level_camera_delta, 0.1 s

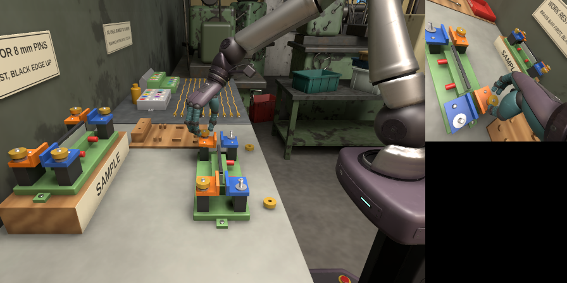R -22 305 701, 1 100 1, -79 1 -61, 32, tips 15 23 124, 24 70 126, 7 70 126, -10 40 66, -22 39 59. Base. Camera 408, 0 44 90, 100 -1 0

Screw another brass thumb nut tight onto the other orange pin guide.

R502501503499421501499t500500500i500500500m500499500r500500501l501500499 B500500500
